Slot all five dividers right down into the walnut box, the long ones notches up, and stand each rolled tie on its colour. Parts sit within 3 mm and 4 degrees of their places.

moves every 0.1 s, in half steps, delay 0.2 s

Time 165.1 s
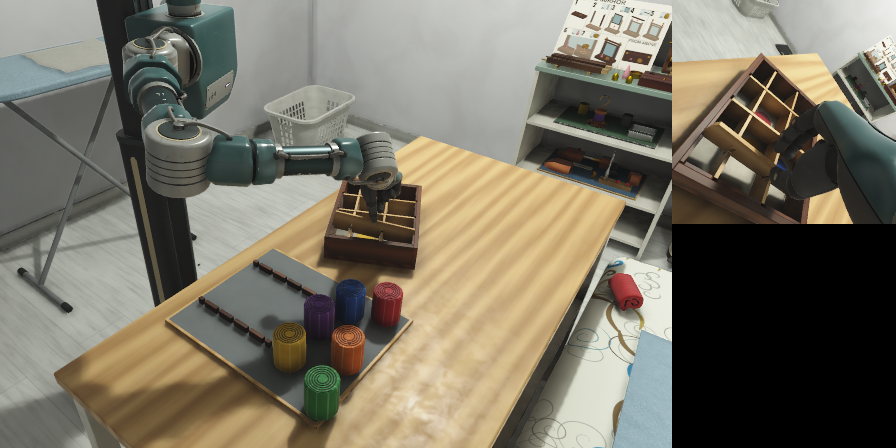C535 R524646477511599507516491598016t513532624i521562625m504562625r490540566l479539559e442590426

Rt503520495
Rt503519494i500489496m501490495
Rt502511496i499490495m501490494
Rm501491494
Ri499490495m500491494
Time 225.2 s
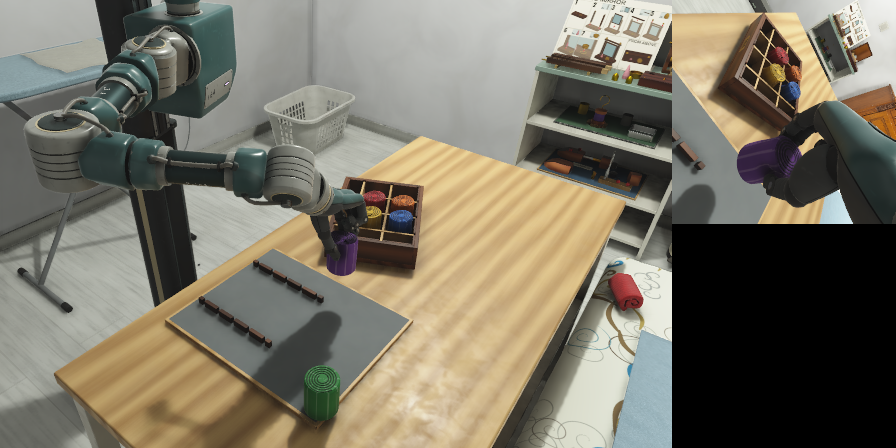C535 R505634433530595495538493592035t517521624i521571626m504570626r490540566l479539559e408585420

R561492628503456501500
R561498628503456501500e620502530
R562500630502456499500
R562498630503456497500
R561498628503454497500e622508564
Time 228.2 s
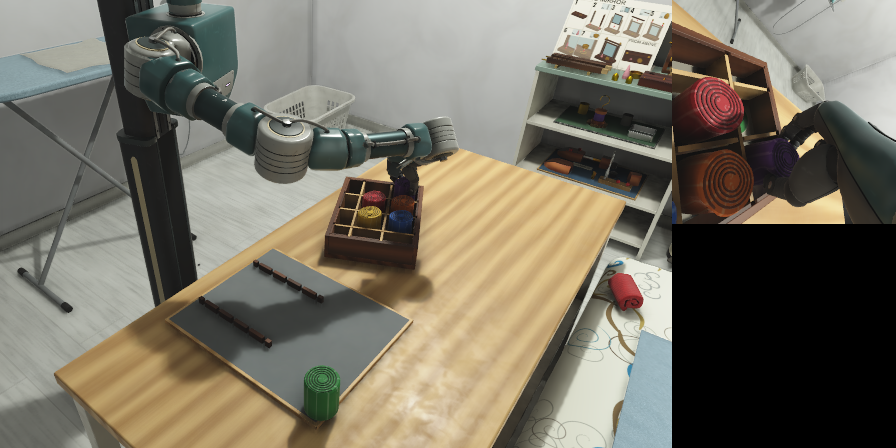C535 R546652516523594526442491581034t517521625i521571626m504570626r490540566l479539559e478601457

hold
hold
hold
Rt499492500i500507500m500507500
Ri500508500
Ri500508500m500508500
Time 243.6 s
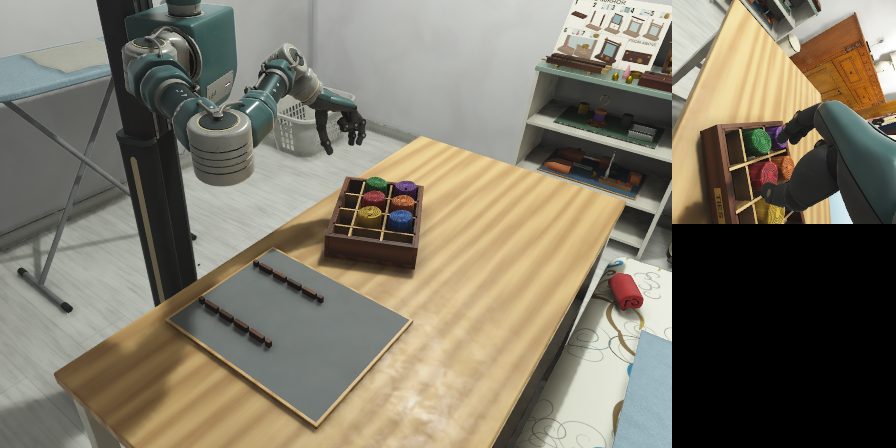C535 R506627517524594477581493558053t515512625i521576626m504585625r490540566l479539559e457589434

hold
hold
hold
hold
hold
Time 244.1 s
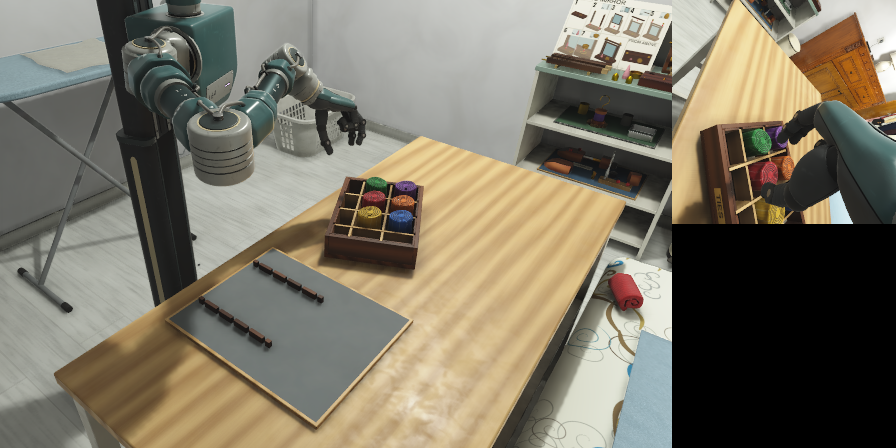C535 R506627517524594477581493558053t515512625i521576626m504585625r490540566l479539559e457589434

done
